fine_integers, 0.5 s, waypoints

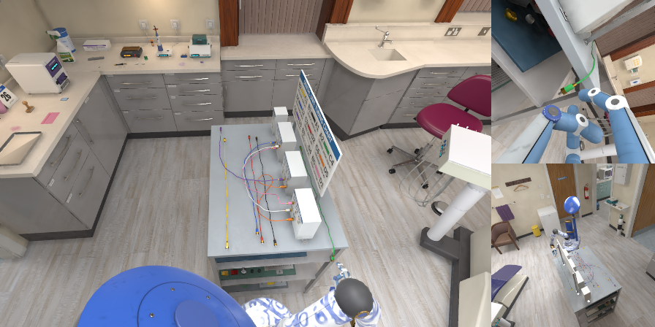R 462 -106 880, 78 58 -24, 61 -61 50, 26, tips 0 28 103, 15 9 147, -15 9 146. Base. Camera -52 70 1968, 56 34 -75, 54 -84 2
46225,-10597,88014,-20166,-13476,-18940,2625,0,2831,10269,1540,865,14665,-1512,859,14632,0,0,0

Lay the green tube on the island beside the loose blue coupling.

46251,-10573,88028,-20243,-13419,-18960,3774,0,1787,12212,2790,1565,14715,-2612,1509,14632,-4,-1,0
